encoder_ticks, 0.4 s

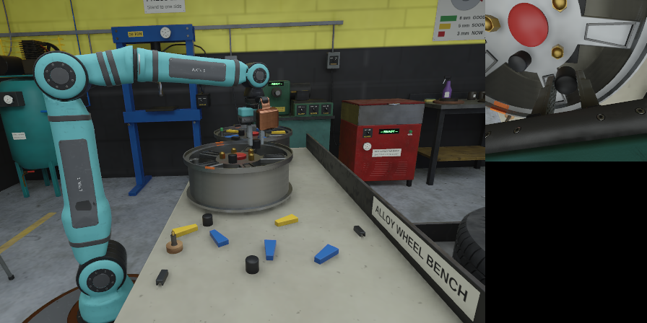R joints 38 -5 101 0 84 94, 491 -342 216, 0 0 -100, 74 -67 0, 30. Base. Camera -382 -809 435, 82 49 -28, 51 -86 -3
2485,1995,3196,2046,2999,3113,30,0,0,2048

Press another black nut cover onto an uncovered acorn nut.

2449,1990,3223,2047,2979,3143,0,0,0,2048
